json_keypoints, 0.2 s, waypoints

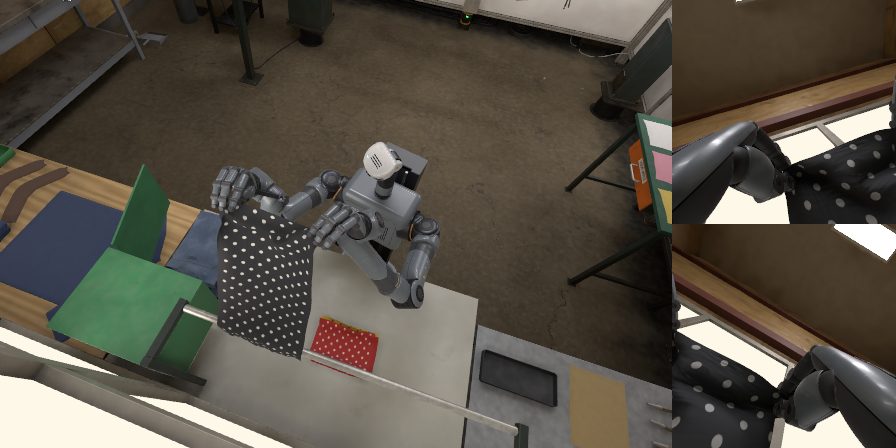R 591 -165 1708, 91 36 21, -19 -7 98, 0, tips 15 37 124, 24 49 124, 6 50 126, -13 47 121. L 553 23 1707, 96 -20 19, 19 -4 -98, 0, tips 16 -40 124, 24 -52 125, 6 -50 126, -13 -47 121. Base. Camera 821 199 2290, -46 -23 -86, -52 85 5
{"right": {"points": [481.2, -208.1, 1683.8, 592.5, -164.7, 1698.6, 588.7, -166.2, 1718.2], "thumb": [14.9, 37.3, 123.5], "index": [23.6, 49.0, 124.4], "middle": [5.6, 49.9, 125.9], "ring": [-12.6, 47.2, 121.2]}, "left": {"points": [438.1, 46.5, 1684.1, 555.4, 22.7, 1697.4, 551.6, 23.4, 1717.0], "thumb": [16.5, -39.6, 124.0], "index": [23.9, -52.5, 125.2], "middle": [5.6, -49.8, 125.7], "ring": [-12.6, -47.3, 120.9]}, "base": [0.0, 0.0, 0.000]}

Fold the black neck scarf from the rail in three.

{"right": {"points": [471.6, -201.8, 1727.5, 583.0, -159.0, 1743.9, 578.9, -160.6, 1763.5], "thumb": [23.3, 78.1, 100.7], "index": [21.7, 24.6, 110.6], "middle": [5.6, 35.4, 117.7], "ring": [-12.9, 47.2, 121.2]}, "left": {"points": [430.8, 49.0, 1727.3, 548.2, 27.4, 1742.5, 544.1, 28.1, 1762.1], "thumb": [23.5, -81.2, 99.9], "index": [21.8, -27.9, 112.0], "middle": [5.6, -34.8, 116.8], "ring": [-13.1, -47.9, 120.8]}}
